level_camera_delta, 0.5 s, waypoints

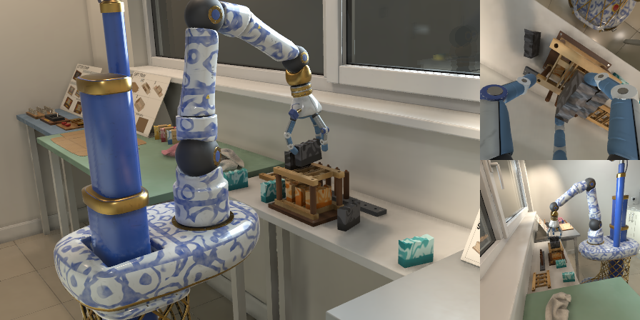R 186 419 1588, 17 99 -4, -55 13 83, 86, tips 0 -50 147, 45 25 147, -45 25 147. Base. Camera 627, -1 27 96, 100 5 0

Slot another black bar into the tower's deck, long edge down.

R499505502500500500485t500500500i486498499m514498498 B500500500
